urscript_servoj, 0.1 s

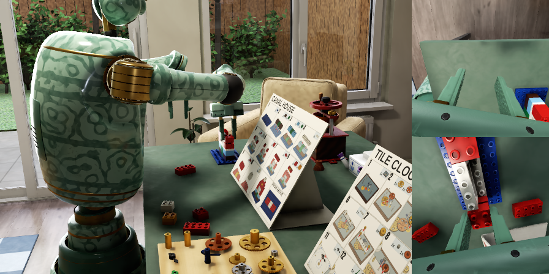R joints 90 -7 -87 64 -144 119 134, 504 62 94, -3 -14 -99, 97 -24 0, 30. L joints 65 68 -54 123 122 -123 -27, 417 322 130, -1 1 -100, 87 -50 -1, 48. Torso joints 255. Base. Camera -222 -1398 560, 38 88 -27, 91 -41 -4
servoj([1.5639, -0.1278, -1.5209, 1.1164, -2.5093, 2.0841, 2.3473]) # right
rq_move(184) # right
servoj([1.1270, 1.1786, -0.9440, 2.1429, 2.1285, -2.1434, -0.4773]) # left
rq_move(143) # left
set_torso([0.255])
set_base([0.000, 0.000, 0.0000])

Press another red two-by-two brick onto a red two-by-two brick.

servoj([1.5506, -0.1357, -1.5250, 1.0947, -2.5121, 2.0698, 2.3433]) # right
rq_move(253) # right
servoj([1.1267, 1.1762, -0.9439, 2.1373, 2.1281, -2.1439, -0.4806]) # left
set_base([0.000, 0.000, -0.0004])
